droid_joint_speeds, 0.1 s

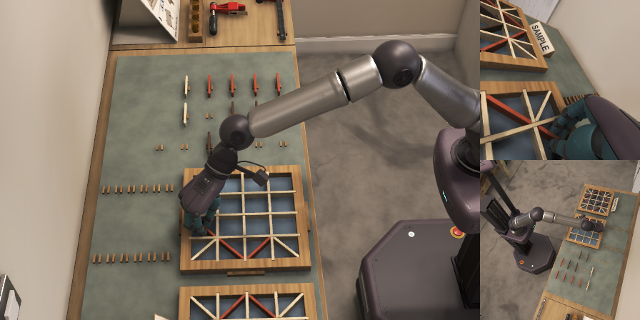R joints -5 50 7 60 25 39 -49, 734 187 37, 4 4 -100, 74 67 6, 2, tips 15 39 125, 25 56 126, 7 56 126, -10 43 56, -22 42 51. Torso joints 570. Base. Camera 658 1020 1254, -1 -64 -77, -100 3 -2

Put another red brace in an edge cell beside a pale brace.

[0.00, 0.00, 0.00, 0.00, 0.00, 0.00, 0.00, 0.92, -0.001, -0.027, 0.003, 0.002, 0.023, 0.001, -0.001, 0.022, 0.002, 0.000, 0.000, 0.000, 0.000, 0.000, 0.000, 0.000, 0.000, 0.000, 0.00]
